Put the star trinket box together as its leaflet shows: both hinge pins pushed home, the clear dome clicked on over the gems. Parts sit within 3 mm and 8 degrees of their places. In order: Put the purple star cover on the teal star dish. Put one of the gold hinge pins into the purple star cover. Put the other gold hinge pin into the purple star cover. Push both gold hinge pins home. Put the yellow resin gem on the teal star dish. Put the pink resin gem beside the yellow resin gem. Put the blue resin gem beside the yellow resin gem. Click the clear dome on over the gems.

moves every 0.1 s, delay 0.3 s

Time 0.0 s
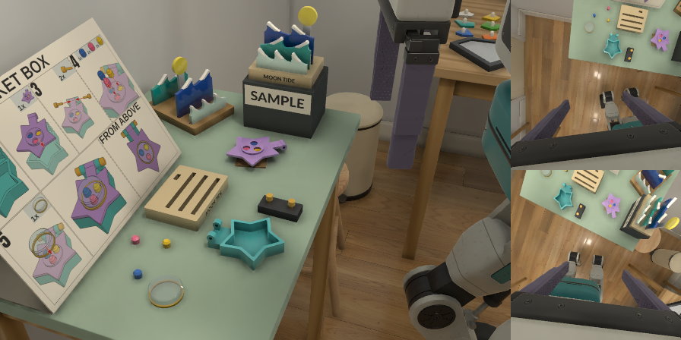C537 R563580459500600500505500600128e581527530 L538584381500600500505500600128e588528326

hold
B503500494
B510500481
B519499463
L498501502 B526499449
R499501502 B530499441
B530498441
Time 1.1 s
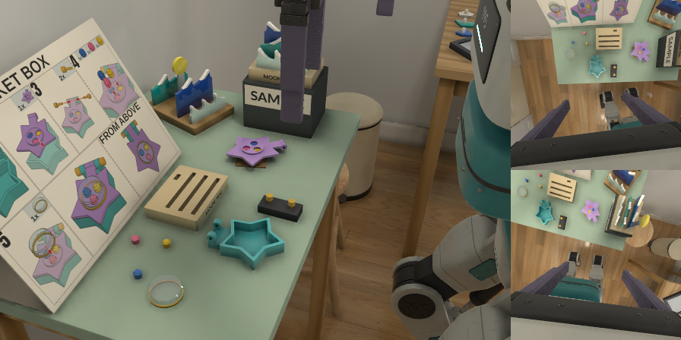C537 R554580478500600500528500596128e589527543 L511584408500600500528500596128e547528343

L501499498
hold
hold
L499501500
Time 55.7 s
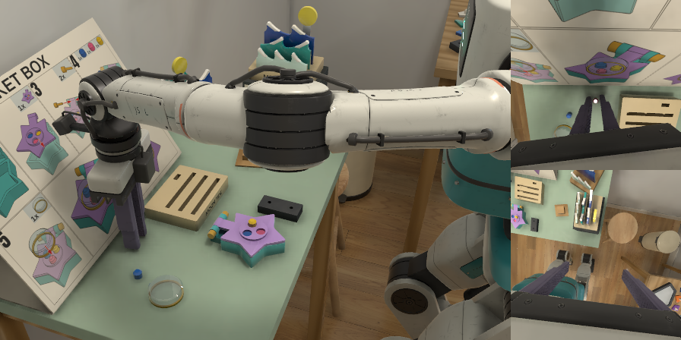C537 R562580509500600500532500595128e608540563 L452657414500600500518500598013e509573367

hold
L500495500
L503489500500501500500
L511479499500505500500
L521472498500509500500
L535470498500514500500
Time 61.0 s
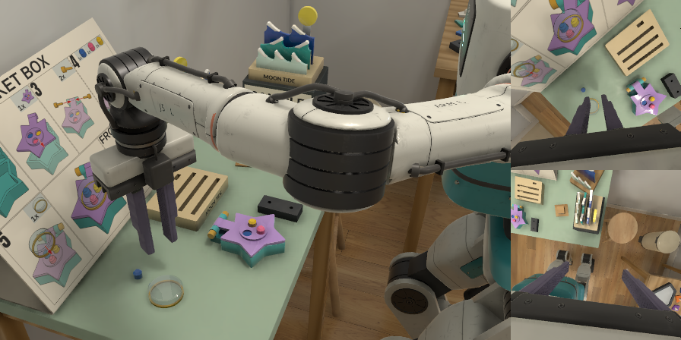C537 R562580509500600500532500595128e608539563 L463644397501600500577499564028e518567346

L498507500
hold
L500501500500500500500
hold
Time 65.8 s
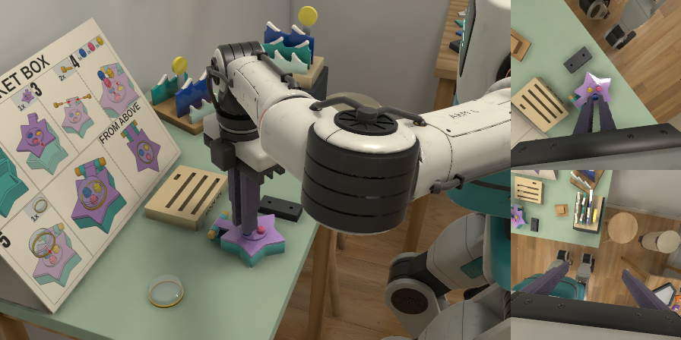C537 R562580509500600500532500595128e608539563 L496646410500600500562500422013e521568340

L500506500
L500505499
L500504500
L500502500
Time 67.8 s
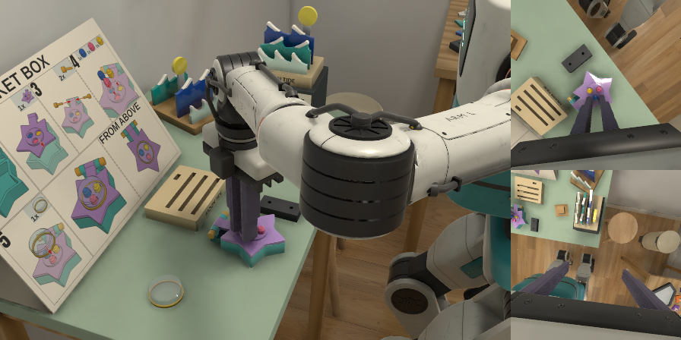C537 R562580509500600500532500595128e608539563 L495649409500600500563500422019e521569340

L463495470500480500540e506500492
L460501467500479500540e504500495
L460506467500479500540
L466511473500481501540
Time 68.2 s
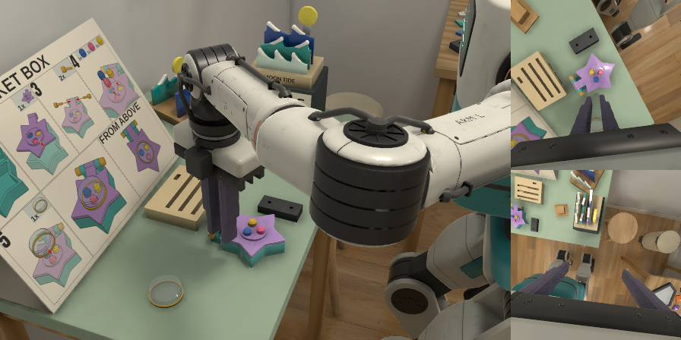C537 R562580509500600500532500595128e608539563 L486644402500600500576500435019e523568338

L474515479499486501531
L485514488499492501500
L493511495
L498506498500499500500
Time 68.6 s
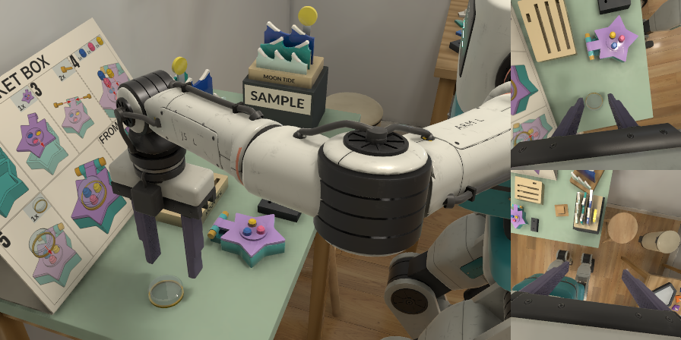C537 R562580509500600500532500595128e608540563 L469649388501600500593500463059e523571337

hold
hold
hold
hold
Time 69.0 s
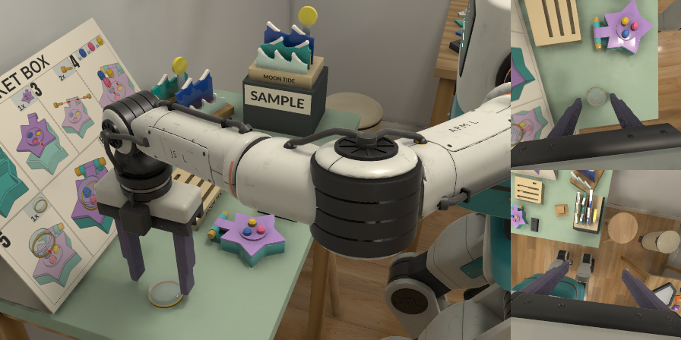C537 R562580509500600500532500595128e608540563 L467652386501600500594500466069e523572337

L500503500
L501506500
L501509500
L501511501500500501500
L501510501
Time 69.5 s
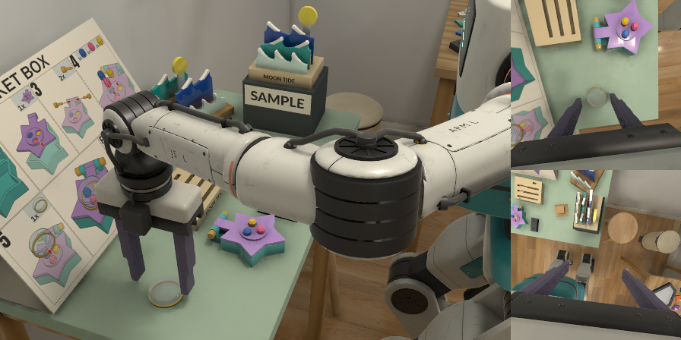C537 R562580509500600500532500595128e608540563 L467652386500600500594500465069e523572337

L500507500
hold
L500501500
L500500500500500500475
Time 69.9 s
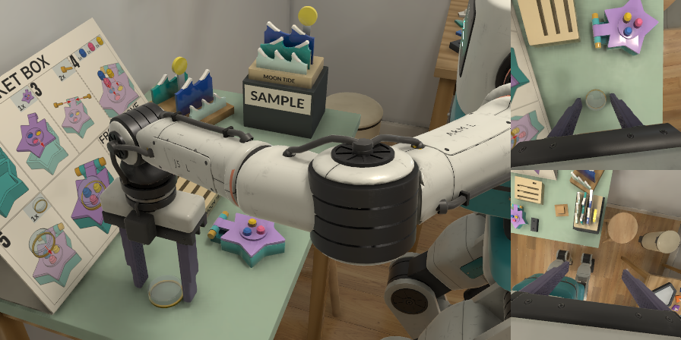C537 R562580509500600500532500595128e608540563 L467656386500600500594500465069e522573337

hold
hold
hold
hold
hold
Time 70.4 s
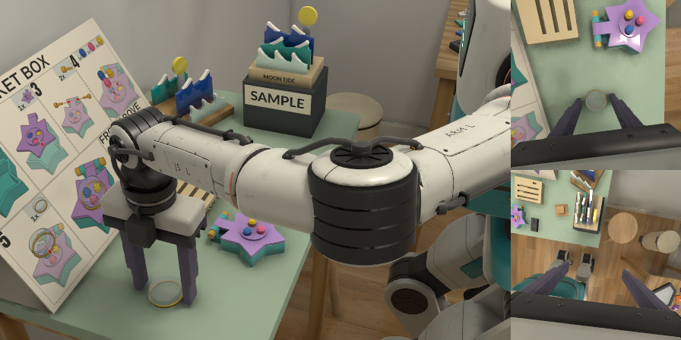C537 R562580509500600500532500595128e608540563 L467657386500600500594500466069e522574337

hold
L500500500500500500493
L500500500500500500504
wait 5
L501495500
L502490501
L505482505500503500500e502490499
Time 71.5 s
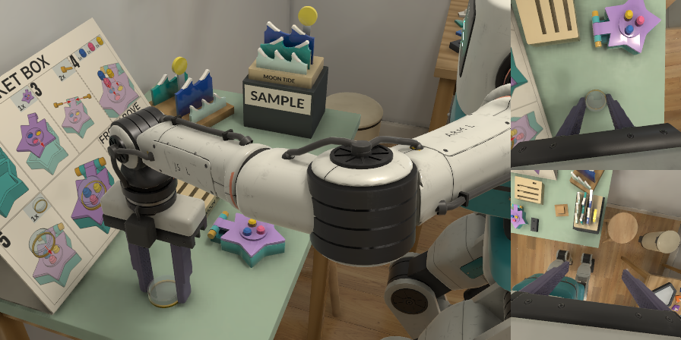C537 R562580509500600500532500595128e608540563 L467657386500600500594500465050e522574337

L511474509500506500500
L520470516499510499500
L528470522499513499500
L533475527500516499500
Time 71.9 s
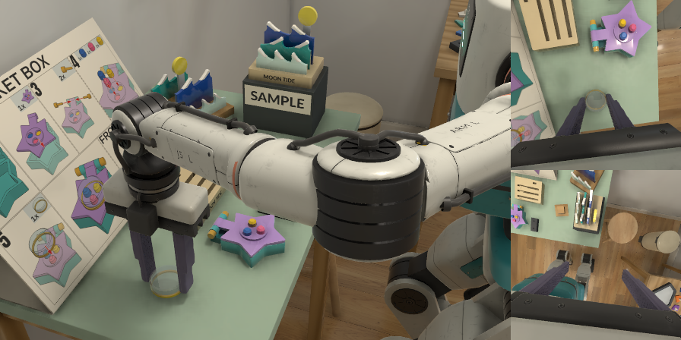C537 R562580509500600500532500595128e608539563 L470649388499600500592501461050e524570336

L536482530500517499500
L538493531500518499500e497493506
L537503530501518499500e495494509
L531512525501515499500
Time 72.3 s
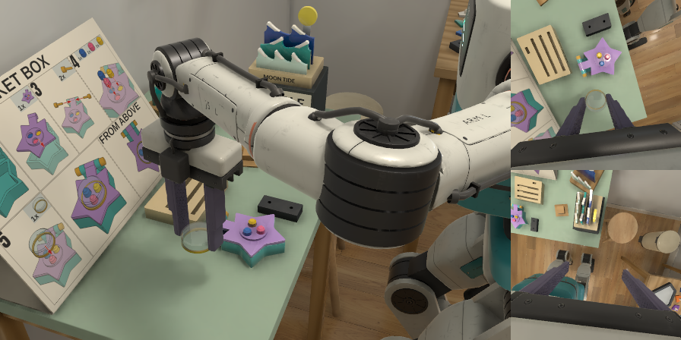C537 R562580509500600500532500595128e608539563 L484638400499600499581500441050e524567337

L524516520500512500500
L515515512500507500500
L506510505501503499500
L502505501501501499500
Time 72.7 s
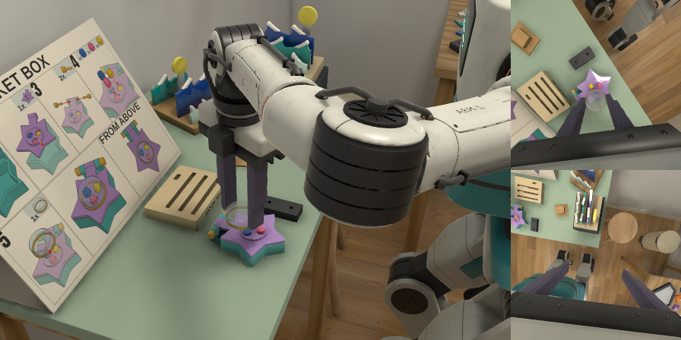C537 R562580509500600500532500595128e608539563 L498642411500600499565500424050e521566341

hold
hold
hold
hold
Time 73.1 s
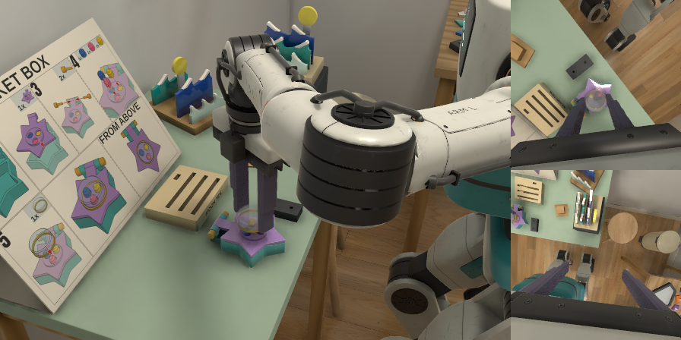C537 R562580509500600500532500595128e608539563 L500645412500600500562500422050e521567341

L500503500
L500506500
L500508500
L500509501
L500509500
L500508500
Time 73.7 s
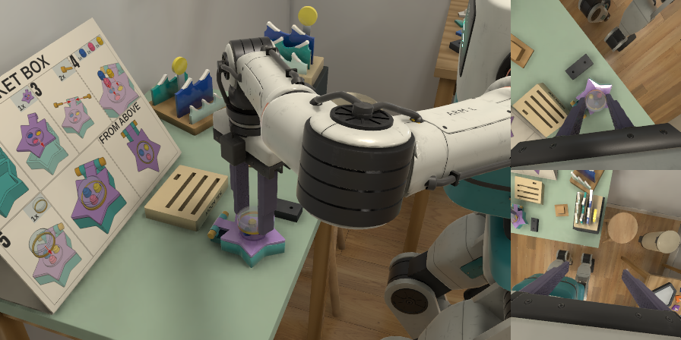C537 R562580509500600500532500595128e608539563 L500646412500600500562500422050e520567341

L500507500
L499507500
L500509500
L500511500
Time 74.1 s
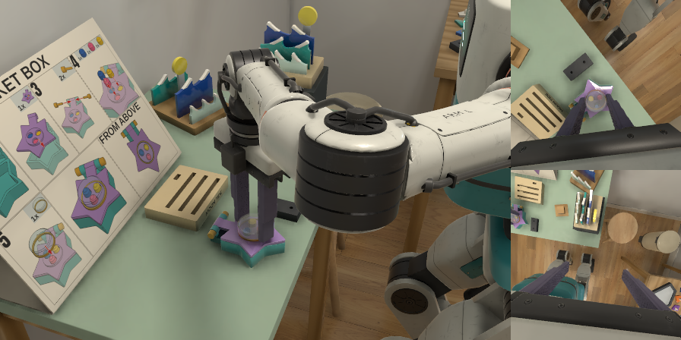C537 R562580509500600500532500595128e608539563 L500650413500600500562500422050e520569342

L500513500
L500513500
hold
hold
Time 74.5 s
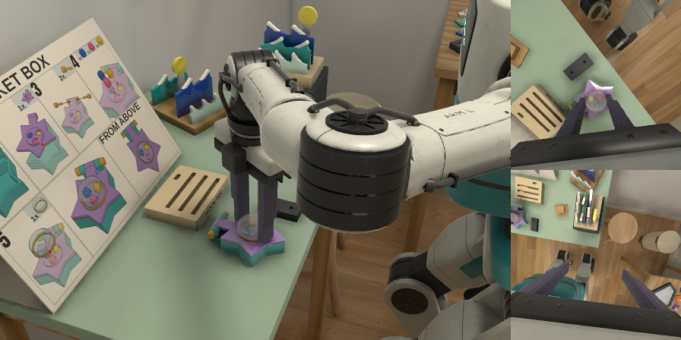C537 R563580509500600500532500595128e608539563 L500651413500600500562500422050e520569342

L500509500500500500500
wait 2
L500508500
L500506500
L500503500
L500500500
L500498500
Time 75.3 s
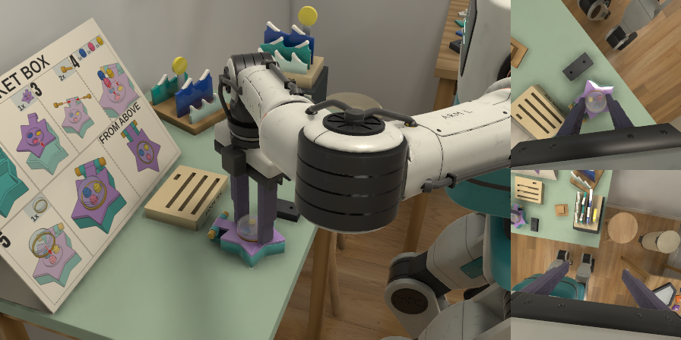C537 R563580509500600500532500595128e608540563 L499651413500600500562500422050e520569342

L500497500500500500517
hold
hold
hold
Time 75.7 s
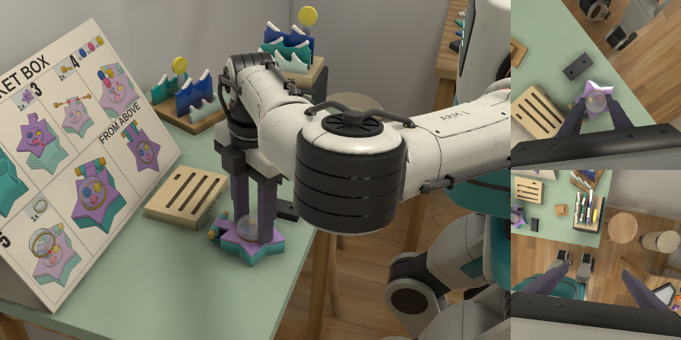C537 R562580509500600500532500595128e608540563 L500651413500600500562500422050e520569342

hold
hold
hold
hold
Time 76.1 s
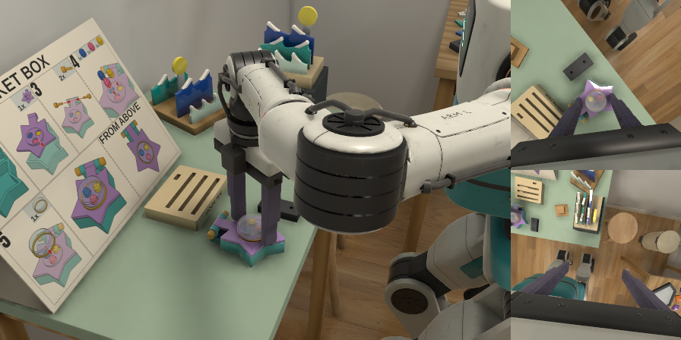C537 R562580509500600500532500595128e608539563 L499650413500600500562500422067e520569342

L500496500
L500490500500500500519
L500479500e503490498
L500469499e504486499
L500460500e505484498
L500454500e505483499
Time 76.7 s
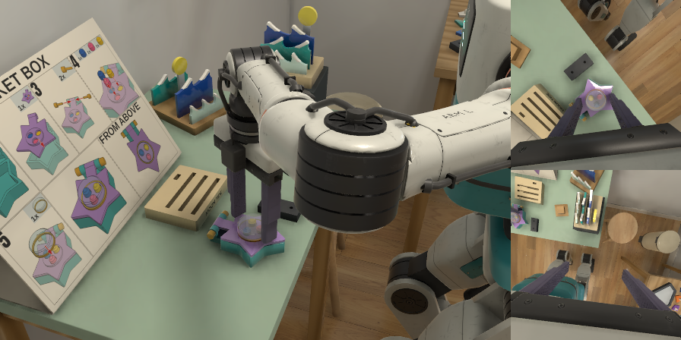C537 R562580509500600500532500595128e608539563 L500647413500600500562500422067e520567341

L501453500e504483502
L500456500e504484502
L500466500
L500479500
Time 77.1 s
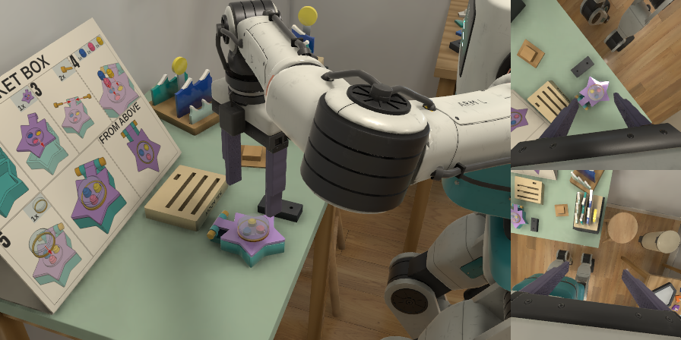C537 R562580509500600500532500595128e608539563 L499631413500600500562500422086e522562341

L500490500
hold
hold
hold
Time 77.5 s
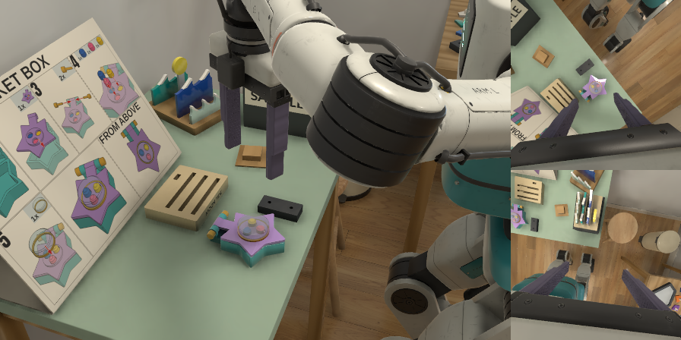C537 R562580509500600500532500595128e608540563 L500616413500600500562500422086e524556342

hold
hold
hold
hold
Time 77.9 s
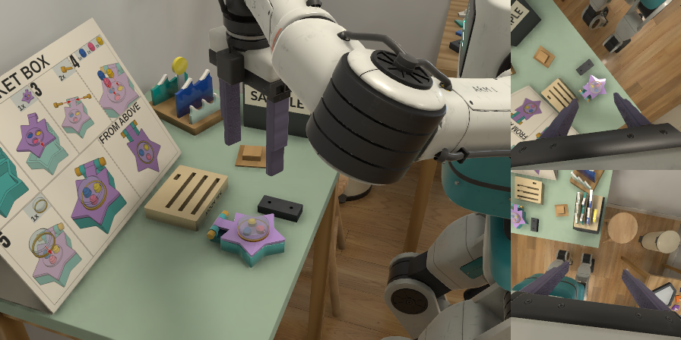C537 R562580509500600500532500595128e608540563 L500615413500600500562500422086e524556342

hold
hold
hold
hold
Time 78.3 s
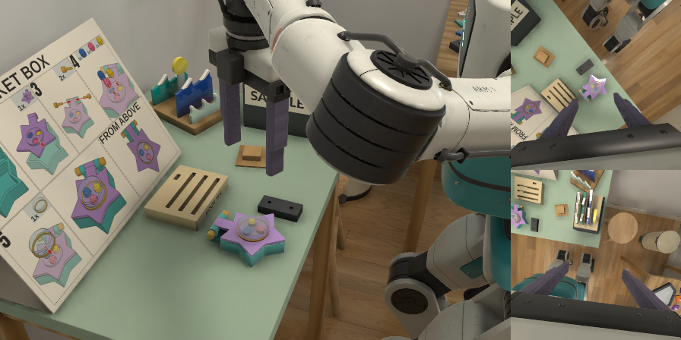C537 R562580509500600500532500595128e608540563 L500615413500600500562500422086e523556342

done
